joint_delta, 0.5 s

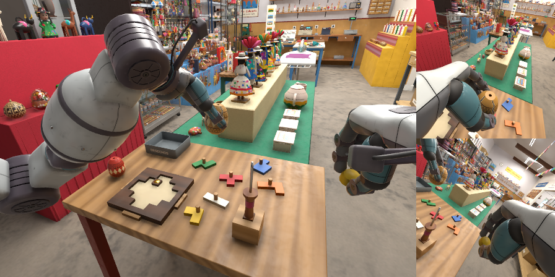R joints -9 83 32 127 -121 37 -152, 631 -403 249, 34 9 -94, 90 28 35, 18, tips 21 38 153, 33 77 154, 8 77 154. L joints 72 7 -47 116 -1 -111 104, 719 -110 269, 41 -45 -79, -71 -70 3, 50, tips 22 -20 153, 34 -90 155, 9 -91 154. Torso joints 445. Base. Camera 275 -347 470, 77 45 -46, 48 -87 -4

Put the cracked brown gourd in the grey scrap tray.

R500500500500500500500485t500516495i499493498m500492497 L491550528440441486544485t501487498i499506499m500506498 B500500500
